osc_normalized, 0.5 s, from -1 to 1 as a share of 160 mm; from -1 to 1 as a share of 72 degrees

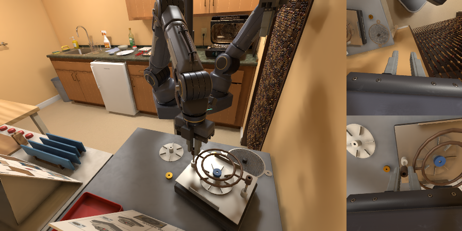R 535 -160 153, 0 0 -100, 80 61 0, 15. L 354 159 453, 0 0 -100, -61 79 0, 24. Base. Camera 884 -286 539, -82 15 -56, 22 97 -6

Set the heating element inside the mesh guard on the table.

[-0.253, 0.518, 0.066, 0.000, 0.000, 0.000, 0.99, -0.001, 0.002, 0.000, 0.000, 0.000, 0.000, 0.56, 0.000, 0.000, 0.000]
